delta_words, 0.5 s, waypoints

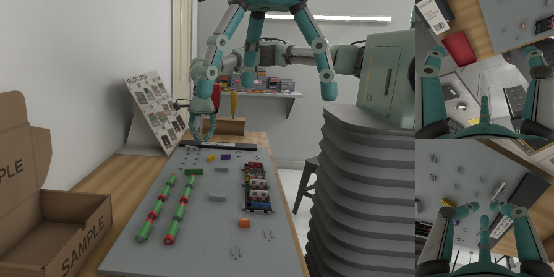R -16 307 1096, 0 100 -1, 23 1 97, 23, tips 0 -20 147, 17 9 147, -16 9 147. L 66 41 400, 0 100 0, -7 0 100, 142, tips 0 82 147, 71 -41 147, -71 -41 147. Base. Camera 376, 1 27 96, 100 -3 0

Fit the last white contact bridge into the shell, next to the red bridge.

R left 32 down 7 away 24 cw 1 open 1t500499500i500500500m500500500 L right 0 B500500500
